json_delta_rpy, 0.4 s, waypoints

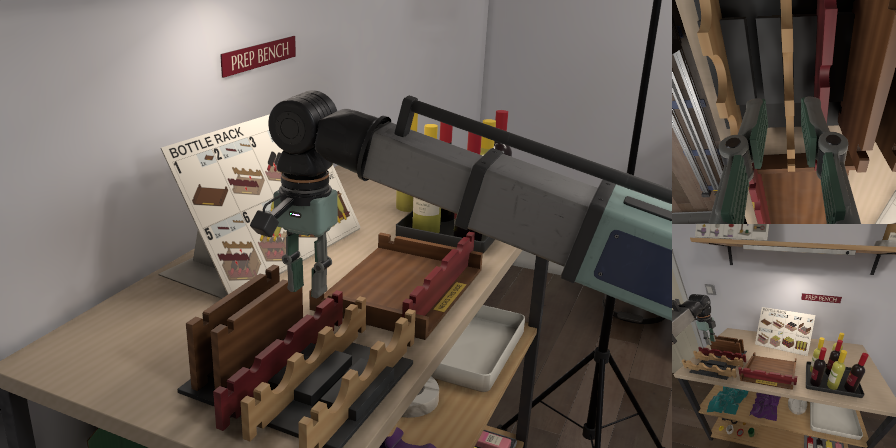R 713 19 176, 0 0 -100, 100 -3 0, 25. Camera 244 817 642, 43 -82 -38, -88 -47 0

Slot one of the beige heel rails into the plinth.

{"arm": {"position": {"x": 6.3, "y": 28.1, "z": -25.8}, "rotation": {"roll": 0.3, "pitch": 0.0, "yaw": -0.1}}}
